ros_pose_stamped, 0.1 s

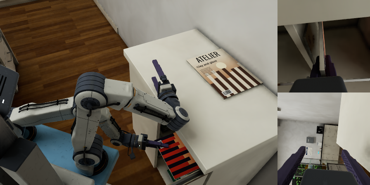R 602 -347 935, 82 57 0, 0 0 -100, 80. L 505 -450 554, 16 -99 -3, 0 -3 100, 7. Camera -51 -530 1540, 63 25 -73, 35 -94 -2
right_pose: {position: {x: 0.6018, y: -0.3473, z: 0.9346}, orientation: {x: -0.627, y: 0.327, z: -0.327, w: 0.627}}
right_gripper: {position: 0.0800}
left_pose: {position: {x: 0.5045, y: -0.4504, z: 0.5543}, orientation: {x: 0.716, y: 0.057, z: 0.057, w: 0.694}}
left_gripper: {position: 0.0068}

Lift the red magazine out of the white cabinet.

right_pose: {position: {x: 0.6017, y: -0.3473, z: 0.9346}, orientation: {x: -0.627, y: 0.327, z: -0.327, w: 0.627}}
left_pose: {position: {x: 0.5007, y: -0.4456, z: 0.5547}, orientation: {x: 0.706, y: 0.041, z: 0.049, w: 0.705}}
left_gripper: {position: 0.0000}
